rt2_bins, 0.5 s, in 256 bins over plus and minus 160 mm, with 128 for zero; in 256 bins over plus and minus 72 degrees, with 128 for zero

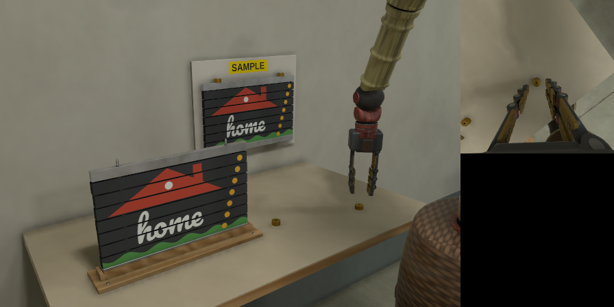R 419 -352 73, 1 0 -100, -88 -48 -1, 40. Base. Camera 20 820 538, 59 -76 -29, -80 -61 -2

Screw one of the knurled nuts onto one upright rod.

0 128 129 117 128 128 128 178 128 128 128
